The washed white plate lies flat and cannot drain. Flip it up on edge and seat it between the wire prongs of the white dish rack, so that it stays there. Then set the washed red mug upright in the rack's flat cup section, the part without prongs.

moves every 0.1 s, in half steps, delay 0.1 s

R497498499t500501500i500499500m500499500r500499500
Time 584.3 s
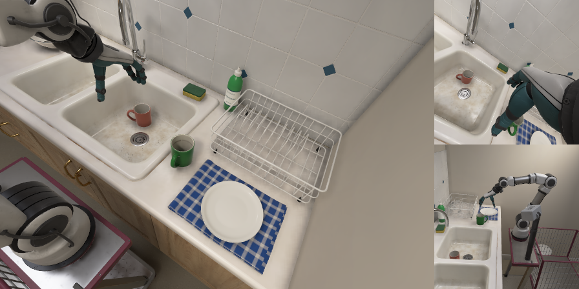C550 R447597366500600500552500586096t515488623i521606624m504606625r487607622e393535256

R510498484502500499500t500512501i500488501m500488500r500488500
R532498461507500496500t500511501i500487501
R552496440511498495500t500515501i500486501m500488500r500489500
R567496428512498492500t500513500i500488500m500488500r500489500
R572498421512498492500t500513500i500488500m500488500r500488500
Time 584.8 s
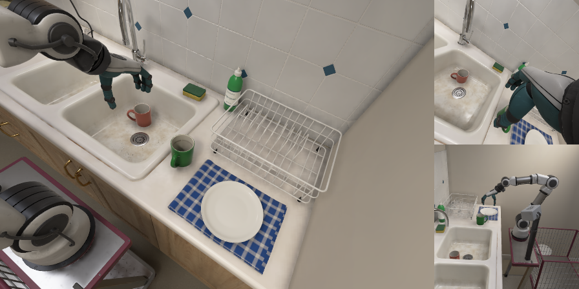C550 R456597357502600505551494586075t515502624i521591626m504593625r488594622e393538250

R572498421513498491500t500512500i500490500m500488500r500488500
R575498417513498491500t500512500i500489500m500488500r500488500
R573498418512498492500t500510500i500488500m500488500r500488500
R571498419512498492500t500509500i500489500m500488500r500488500
R572498421513498491500t500507500i500494500m500495500r500495500
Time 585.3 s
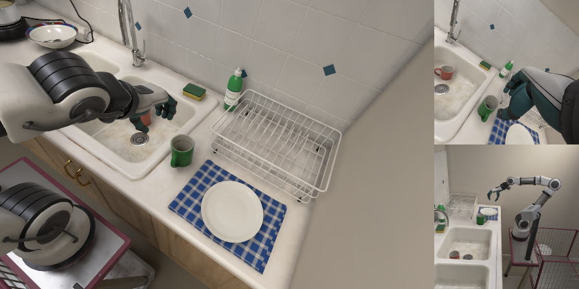C550 R477597336509598518548480585039t515520624i521572626m504574625r488575622e396546233

R572498421513498491500t500503500i500497500m500496500r500495500
R569500420513498491500t500500499m500499500r500498500
R565514420515500490500t500505499i500496499m500496499
R559536421519500488500t500501500i500499500m500499500
R549558428520500487500t500507499i500496499m500498499
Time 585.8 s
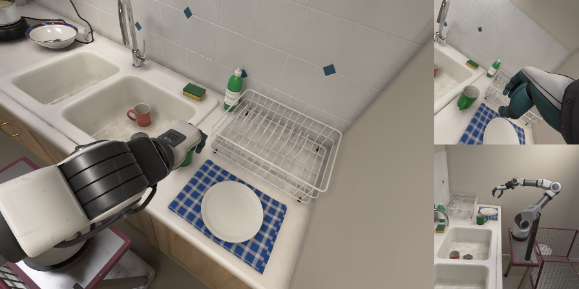C550 R496600315516593532544464582026t515526624i521566625m504568625r488569622e404559215

R541574430522500486500t501512497i500494498m500497499
R533580436524500486500t500499500i500502500m500501500
R529582438524502486500t500495501m500501501
R533586436524502486500m500502501
R533584436522500486500e509662446
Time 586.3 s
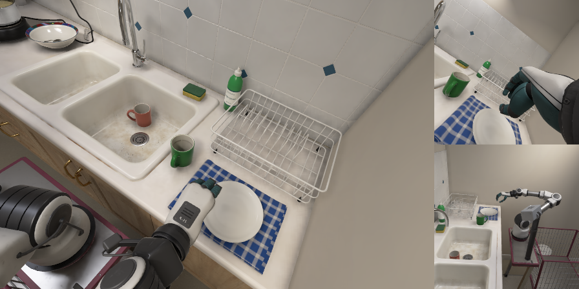C550 R508620298527581551538442572025t515528624i521567625m504568625r488569622e411591193

R531582442523500488500e501642466
R528580445523500488500e494592483
R528578454520500487500e497544495
R527572469519500488500e513514498
R523566488519500488500e529508499
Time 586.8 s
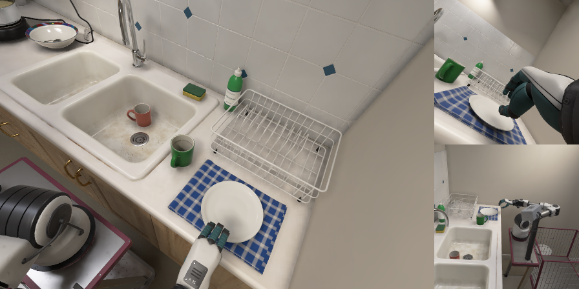C550 R516640286535566566531425558027t515526624i521568625m504568625r488569622e411622184

R518554509517502489500e540506500
R513538516512502492500e538502501
R505516511e522498500
hold
hold
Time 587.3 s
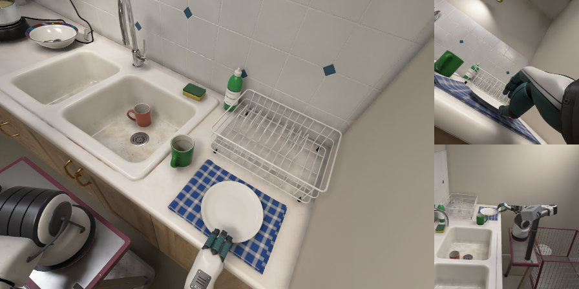C550 R521653287540554574526416548027t515526624i521568625m504568625r488569622e418625184

hold
hold
R496494500
hold
R496494500
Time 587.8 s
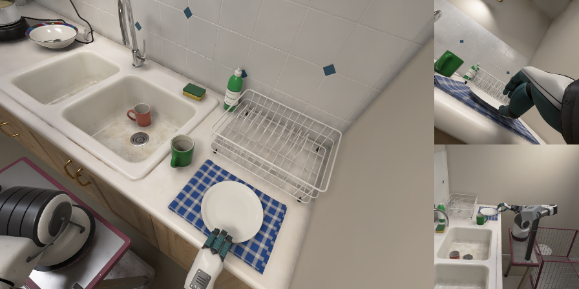C550 R521652287540554574526416548027t515526624i521568625m504568625r488569622e418624184

hold
hold
R504512507511500495500e522504500
R509524513520500490500e544508502
R514526518520500490500e554510504
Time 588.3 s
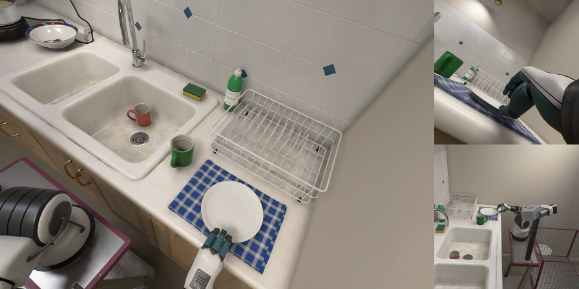C550 R521653288540552575524415546027t515526624i521568625m504568625r488569622e420624184

R511518517515500490500e549506504
R508510516510500493500e538504505
R505504515505502497500e527504504
R505502513e520502503
R504500512500500500500
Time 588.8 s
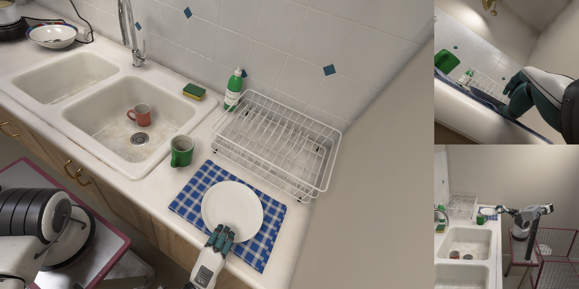C550 R524658293544539581519408534027t515526624i521568625m504568625r488569622e431626185

hold
hold
Rt500499501
Rt499498501
Ri500495500m500495500r500495500
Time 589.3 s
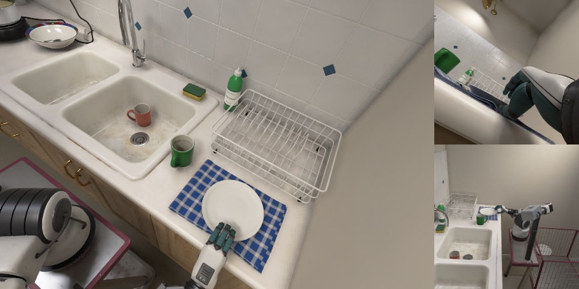C550 R525658294544539581519408534026t515527624i521568625m504568625r488569622e432626186

Rt500498500
Ri500495500m500495500r500495500
Ri500495500m500495500r500494500
Ri500495500m500495500r500495500
Ri500495500m500495500r500494500
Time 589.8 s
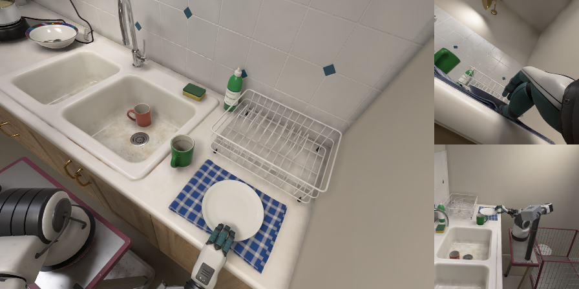C550 R525658294544539581519408534019t515527624i521561625m504561626r488561622e432626186

Ri500495500m500495500r500494500
Ri500495500m500495500r500494500
Ri500495500m500495500r500494500
Ri500494500m500494500r500494500
Ri500494500m500494500r500494500
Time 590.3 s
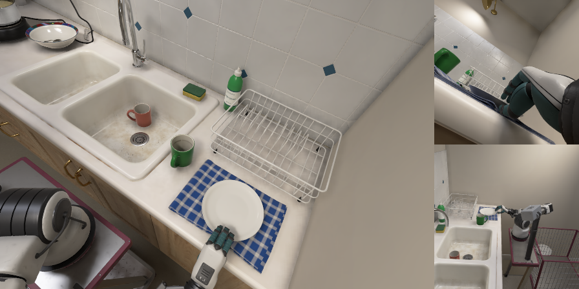C550 R525658294544539581519408534012t515527624i521554626m504553626r487553622e432626186

Ri500494499m500494500
Rt500507499m500498499r500497499
Rt502521495i499490496m500495497
Rt504535486i498482491m501492494
Rt505542479i497477487m501489493r501494497
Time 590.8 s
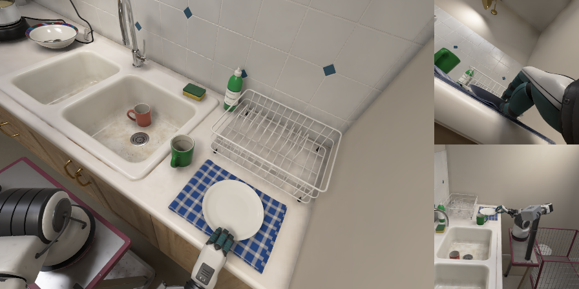C550 R525658294544539581519408535000t515532623i521546624m504547624r487548622e432626186

hold
Ri497477486m500488494
hold
Rt505539478
Rr502494497
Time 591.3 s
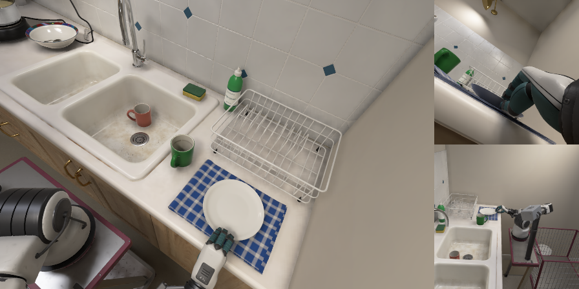C550 R525658294544539581518408535000t516534623i521546624m505546625r487547622e433626186

R497496499502500499500
R497492499505500497500e505500502
R497488499511500495500e510498502
R496484497512500494500e510500502
R498478496512500494500e507502501
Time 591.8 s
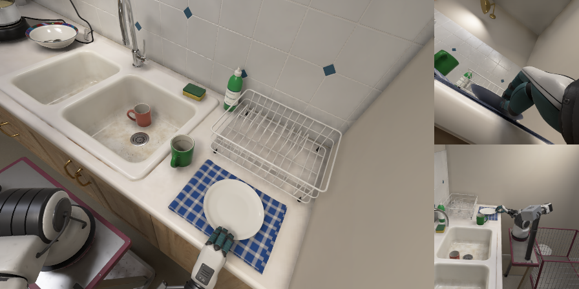C550 R525657294544535583516406531000t516535623i521547624m505546625r487547622e434626186

R496468497514500493500t504538479i496475485m500488492e505500502
R496456497514500493500e509480504
R496432500505500497500e514418513
R498410505496500502500e507372523
R498400510486500507500t503537480i496472484r501496498e490352534
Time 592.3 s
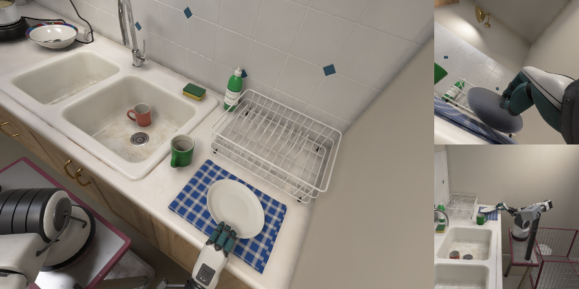C550 R525647293546526585512403522000t517536623i521549625m505546625r487546621e436618187

R500404513475502513500e469358540
R500414518471504517500e463366550
R500420522471506517500e464364566
R501422529471508517500i496471483
R501428529472510516500
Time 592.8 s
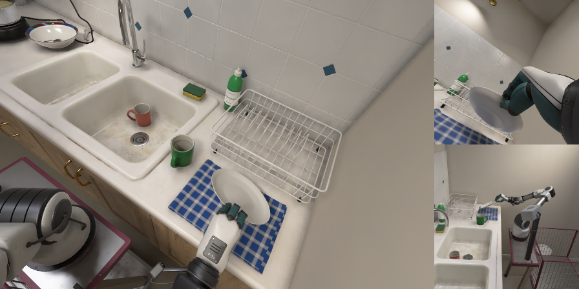C550 R526623298542553574527415546000t517536623i521549625m505546625r487546621e429578201

R501432529474510515500
R500432531472512516500
R501434538473514518500
R504440538476516519500t502536481m501487492r501497499
R504442543476518519500
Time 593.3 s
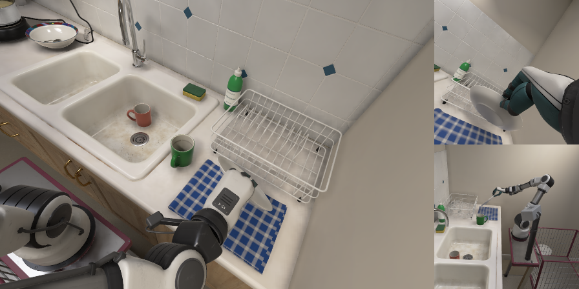C550 R527607306537577552546436562000t517536623i521549625m505546625r487546621e417544232

R504446547479520520500
R506450546480520519500
R505448549479520520500
R505448549479520520500i496471483m502487491
R504450552481522521500
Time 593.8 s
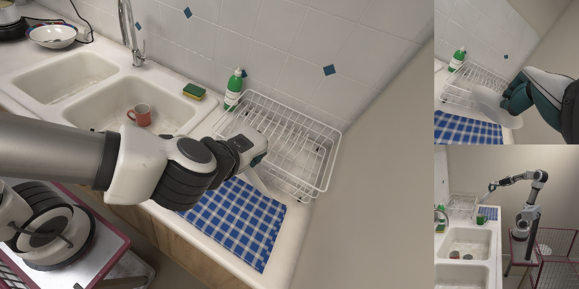C550 R529595318527592527568462563000t517536623i521548625m504545625r488546621e409530267

R506456555484524522500
R505464558489526522500
R506470560489526522500
R506470560489526522500
R507470562490528521500
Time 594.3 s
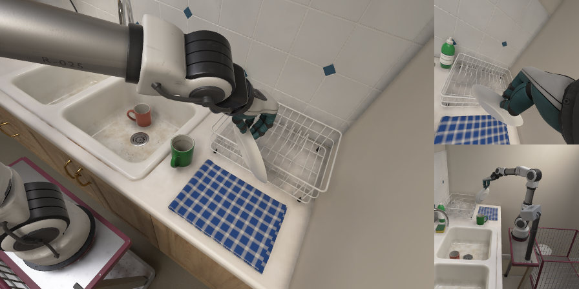C550 R530587331513599510584484551000t517535623i521548625m504545624r488545621e411527283

R507472557490528521500
R508472559490530521500
R508476561490530521500t501537480m502487490r500499499
R507482566493530522500
R508490568497530521500
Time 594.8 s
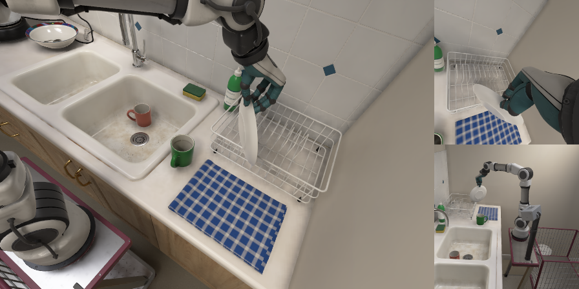C550 R533581348492600499596508525000t517535623i521547625m504545624r488546621e424528295

R508492568500532518500
R506494569500532518500
R506496569500532518500
R508498568500532518500
R509500567500532518500
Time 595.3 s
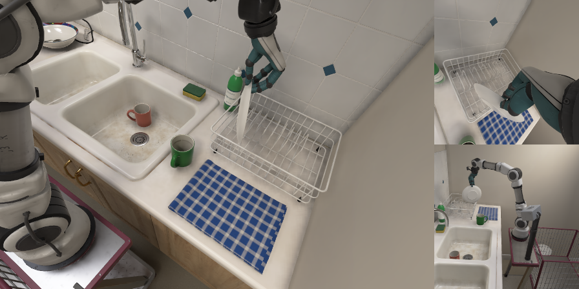C550 R535581367474597503597526496000t516535623i521547625m504545624r487546621e440532309

R514504563499528516500
R521512559502524513500
R526520556504522512500
R529524553503520510500
R530528550503520510500
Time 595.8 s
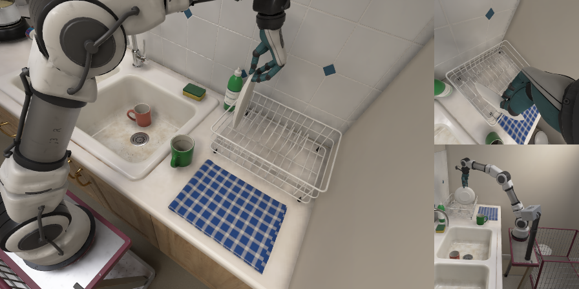C550 R541585384464592512588538473000t516535623i521547625m504545624r487546621e456542326

R529526548504518507500
R525522541504516507500
R512510523
R501500506501504502500
hold
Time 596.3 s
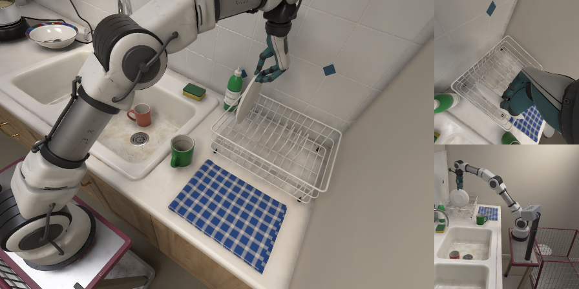C550 R547591394460590519582544463000t516535623i521547624m504545624r487546621e468555337

Rr500499500
hold
hold
hold
hold
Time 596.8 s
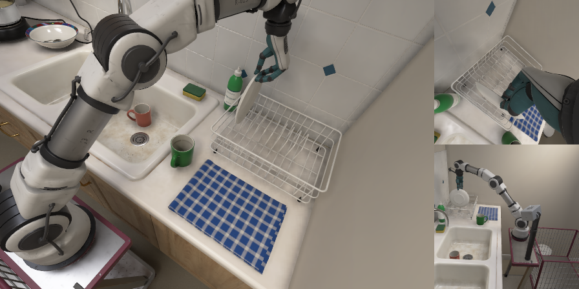C550 R547591394460590519582544463000t516535623i521547624m504545624r487546622e468555337

hold
R517500503
R534508510504502498500
R537522519505502497500
R526524525505502497500
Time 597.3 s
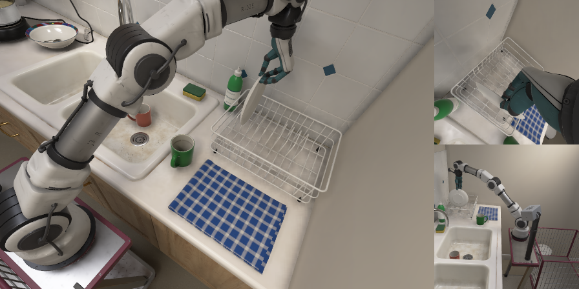C550 R552593396461590520582544463000t516535623i521547624m504545624r487546622e472559338

R524530521507500501500
R527530513508500503500
R527530504508500503500
R521532505506500504500
R510532506
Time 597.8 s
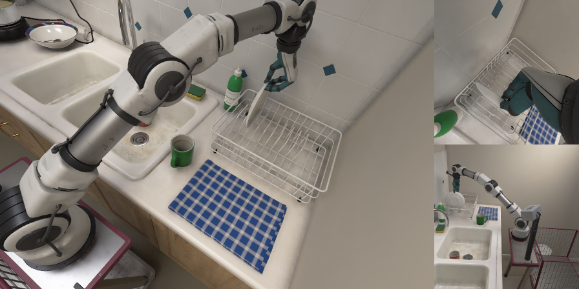C550 R560602400460588526581547465000t516535623i521547624m504545624r487546622e480567341

R504532507
R497522504
R496518502
R496512500
R496512500
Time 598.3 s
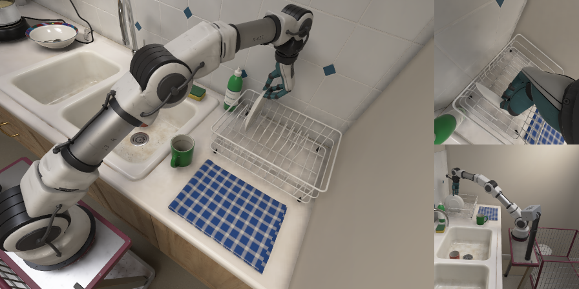C550 R561610402459587527581548466000t516535623i521547624m504545624r487546622e480568341

Rt501537480r501500500
hold
R496496497
hold
hold
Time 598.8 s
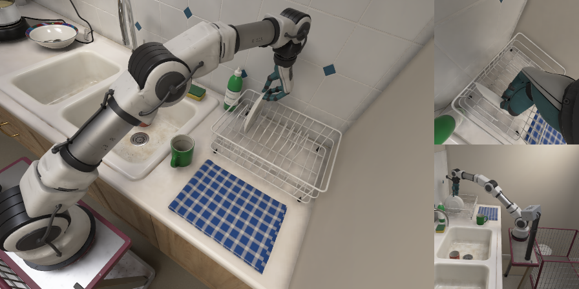C550 R561612402460588527581548466000t516535623i521547624m504545624r488547622e480567341

Rt499529488i497479489m501490494
Rt499510497i499493497m500496498
R497494499t500499500i500501500m500501500r500501500
R497492499t500498499i500504501m500504500r500504500
Rt500496499i500508502m500505500r500506500
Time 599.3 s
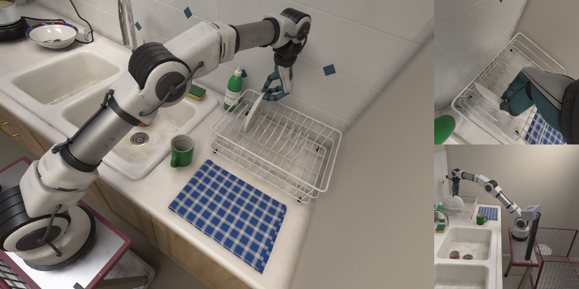C550 R561612402460587527581548465000t516532624i521547624m504546624r488547622e480567341

Rt500486500i501524500m500518501r500519501
R496494500t499471500i501538499m500528502r500527501
Rt500466501i500538499m500539501r500540500
Rt500469499i500540498m500540501r500537500
hold
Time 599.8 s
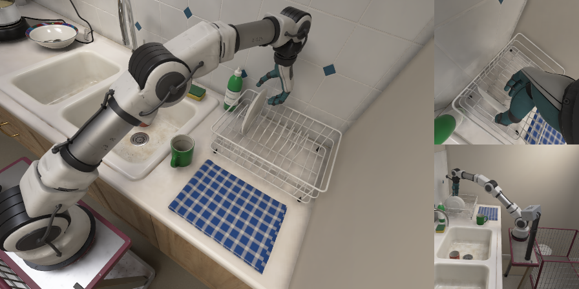C550 R561612402460588527581548466056t515507624i521580625m504574626r488575623e480567341

Rm500519499r500515499
Rt499497499r500509499
Rr500506499
hold
R493478495499498498500
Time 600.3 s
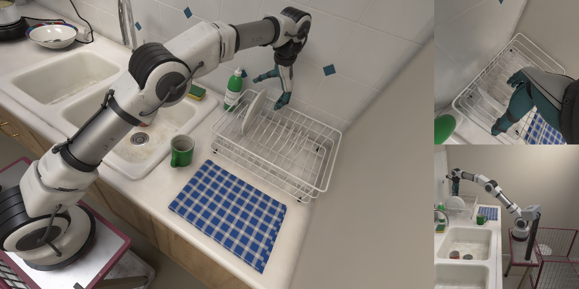C550 R561612402460587527581548466096t515488623i521605624m504606625r488606622e480567341

R486450489499492498500
R463434494498482496500
R432438503496474493500
R407456516497468490500
R395472522496464488500
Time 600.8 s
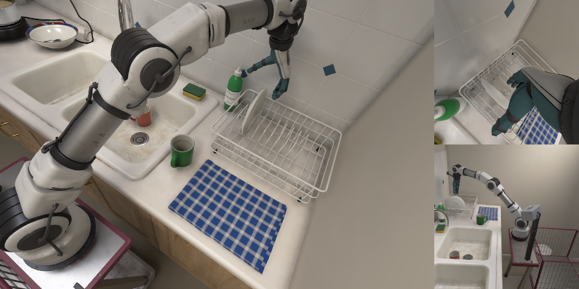C550 R554601401459589520586545475096t515488623i521605624m504606625r488607622e474560339

R399494527496464488500
R401506530499464489500
R406518532500464491500
R410524535501464488500
R413530535501464488500
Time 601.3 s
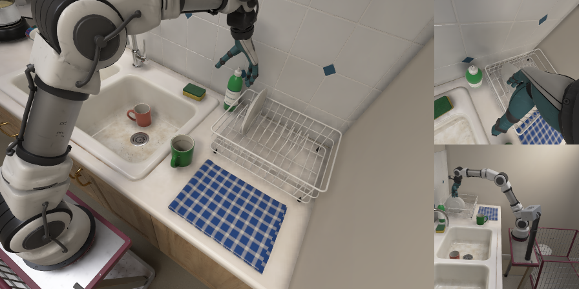C550 R526602409465593505593535507096t515488623i521605624m504606625r488607622e453544333

R414530535502464490500
R413532535502464490500
R413532535504464489500
R414532535504464489500
R413532533501464488500
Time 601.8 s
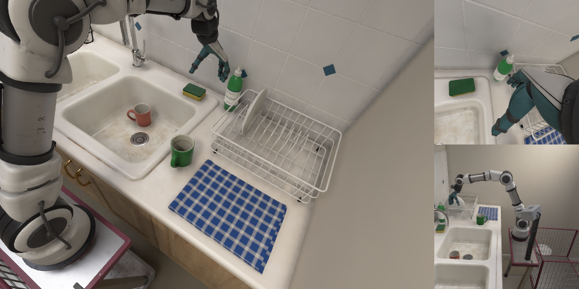C550 R504611418474597496589525539096t515488623i521605624m504606625r488607622e442538329

R413534533501466488500
R412536534504464489500
R413542531504464491500
R412550529505466493500
R411554527505468493500
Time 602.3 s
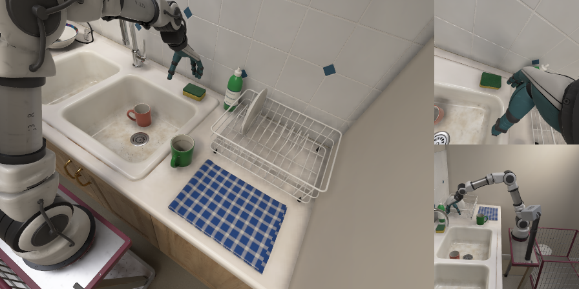C550 R482622427486599491573516567096t515488623i521605624m504606625r488607622e434536328

R411560527507468492500
R412562525508468494500
R413562524509468495500
R415560523508468494500
R416560525508468494500
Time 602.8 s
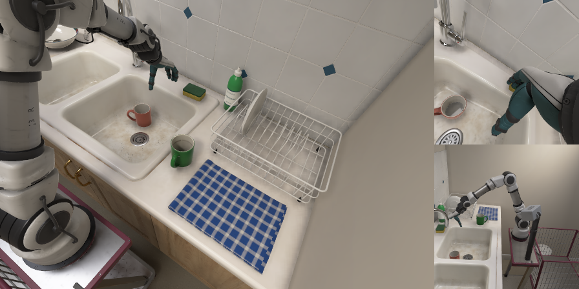C550 R461638434494600495553508585096t515488623i521605624m504606625r488607622e430537331

R418564524506470495500
R421570522506474495500
R437570517505482497500
R452568511504490498500
R464570509502494499500
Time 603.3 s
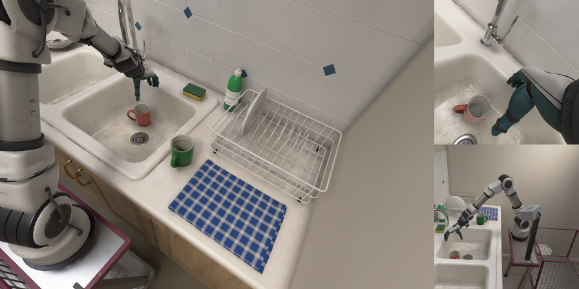C550 R440658441500600500529500596096t515488623i521605624m504606625r488607622e423541342

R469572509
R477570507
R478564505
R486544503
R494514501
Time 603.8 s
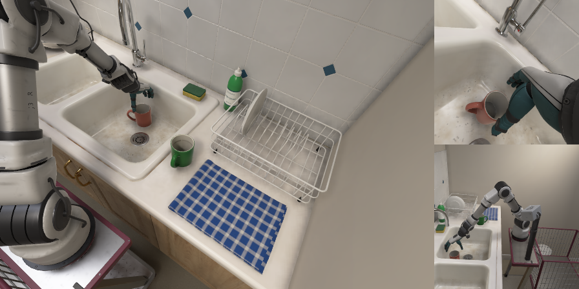C550 R433675443500600500527500596096t515488623i521605624m504606625r488607622e409551357

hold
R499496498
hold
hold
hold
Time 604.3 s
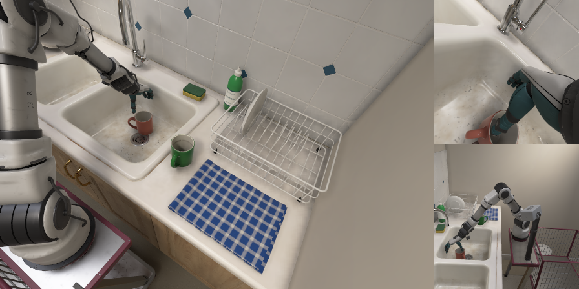C550 R433677443500600500528500596096t515488623i521605624m504606625r488607622e408552358

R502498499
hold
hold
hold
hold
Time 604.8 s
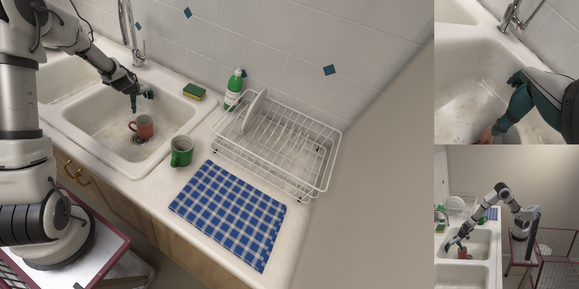C550 R433678443500600500528500596096t515488623i521605624m504606625r488607622e408552358

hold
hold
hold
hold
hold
